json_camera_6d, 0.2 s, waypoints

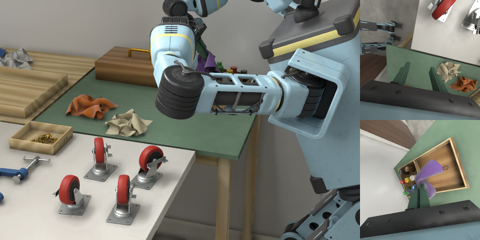R 88 -236 2137, 51 68 53, -51 73 -45, 3. L -7 -72 1718, 3 81 58, -96 -13 23, 50. Base. Camera 1748, 1 -90 -44
{"right": {"position": [0.088, -0.236, 2.137], "rotation": [0.693, 0.045, -0.719, -0.513, 0.732, -0.449], "gripper": 0.003}, "left": {"position": [-0.007, -0.072, 1.718], "rotation": [-0.266, 0.569, -0.778, -0.963, -0.131, 0.234], "gripper": 0.050}, "base": [0.000, 0.000, 0.000]}

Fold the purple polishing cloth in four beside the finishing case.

{"right": {"position": [0.099, -0.232, 2.161], "rotation": [0.670, 0.037, -0.741, -0.506, 0.753, -0.420], "gripper": 0.000}, "left": {"position": [-0.007, -0.072, 1.718], "rotation": [-0.266, 0.569, -0.778, -0.963, -0.131, 0.234], "gripper": 0.050}, "base": [0.000, 0.000, 0.000]}
